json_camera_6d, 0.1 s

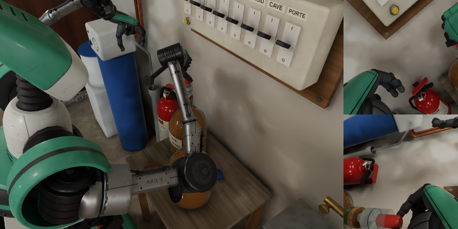R 58 -136 935, 56 44 70, -37 -62 69, 8, tips 15 31 124, 16 64 125, 7 45 64, -10 42 57, -22 41 52. L -149 -260 963, 4 74 67, -84 38 -37, 60, tips 15 -9 124, 24 -84 125, 6 -85 125, -10 -40 66, -21 -39 59. Base. Camera 935, -5 -74 -67
{"right": {"position": [0.058, -0.136, 0.935], "rotation": [-0.737, 0.650, 0.187, -0.372, -0.621, 0.690], "gripper": 0.008, "thumb": [0.015, 0.031, 0.124], "index": [0.016, 0.064, 0.125], "middle": [0.007, 0.045, 0.064], "ring": [-0.010, 0.042, 0.057], "little": [-0.022, 0.041, 0.052]}, "left": {"position": [-0.149, -0.260, 0.963], "rotation": [0.534, 0.550, -0.642, -0.844, 0.385, -0.373], "gripper": 0.060, "thumb": [0.015, -0.009, 0.124], "index": [0.024, -0.084, 0.125], "middle": [0.006, -0.085, 0.125], "ring": [-0.010, -0.040, 0.066], "little": [-0.021, -0.039, 0.059]}, "base": [0.000, 0.000, 0.000]}

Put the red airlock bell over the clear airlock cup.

{"right": {"position": [0.058, -0.136, 0.935], "rotation": [-0.737, 0.650, 0.187, -0.372, -0.620, 0.690], "gripper": 0.000, "thumb": [0.016, 0.036, 0.123], "index": [0.016, 0.061, 0.124], "middle": [0.007, 0.044, 0.064], "ring": [-0.010, 0.042, 0.057], "little": [-0.021, 0.041, 0.052]}, "left": {"position": [-0.149, -0.260, 0.963], "rotation": [0.534, 0.550, -0.642, -0.844, 0.385, -0.373], "gripper": 0.060, "thumb": [0.015, -0.010, 0.124], "index": [0.024, -0.084, 0.125], "middle": [0.006, -0.085, 0.125], "ring": [-0.010, -0.040, 0.066], "little": [-0.021, -0.039, 0.059]}, "base": [0.000, 0.000, 0.000]}
